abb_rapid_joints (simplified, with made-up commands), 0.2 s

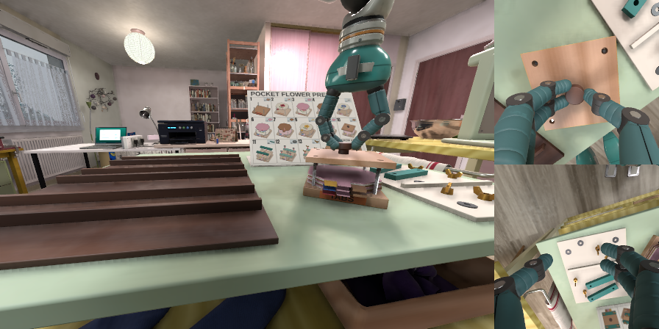R joints 133 112 -83 111 111 -104 -60, 404 -420 996, 0 0 -100, -1 100 0, 60, tips 0 -39 145, 12 38 146, -12 38 146. L joints 141 19 -94 68 -68 77 -47, 511 -148 897, 10 -5 -99, -54 -84 -1, 14, tips 0 16 145, 12 -14 146, -12 -16 146. Torso joints 352. Base. Camera 184 9 925, 97 9 -23, 9 -100 0
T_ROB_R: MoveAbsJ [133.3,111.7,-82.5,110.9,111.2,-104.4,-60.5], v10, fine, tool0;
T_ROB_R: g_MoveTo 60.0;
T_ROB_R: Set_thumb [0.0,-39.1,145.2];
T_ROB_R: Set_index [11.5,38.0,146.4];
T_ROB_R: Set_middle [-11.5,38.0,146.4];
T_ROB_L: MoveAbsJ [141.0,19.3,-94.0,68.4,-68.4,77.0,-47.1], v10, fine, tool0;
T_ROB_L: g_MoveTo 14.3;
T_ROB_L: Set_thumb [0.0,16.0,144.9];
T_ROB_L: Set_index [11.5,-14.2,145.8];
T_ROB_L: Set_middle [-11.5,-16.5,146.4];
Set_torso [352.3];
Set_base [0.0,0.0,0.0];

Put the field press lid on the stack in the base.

T_ROB_R: g_MoveTo 60.4;
T_ROB_R: Set_thumb [0.0,-38.8,145.3];
T_ROB_R: Set_index [11.5,37.6,146.5];
T_ROB_R: Set_middle [-11.5,37.6,146.5];
T_ROB_L: MoveAbsJ [140.6,19.2,-94.2,68.7,-68.7,76.6,-46.9], v30, fine, tool0;
T_ROB_L: g_MoveTo 0.1;
T_ROB_L: Set_thumb [0.0,1.4,139.0];
T_ROB_L: Set_index [11.5,-3.7,142.1];
T_ROB_L: Set_middle [-11.5,-3.7,141.6];
Set_base [0.0,-0.1,0.0];
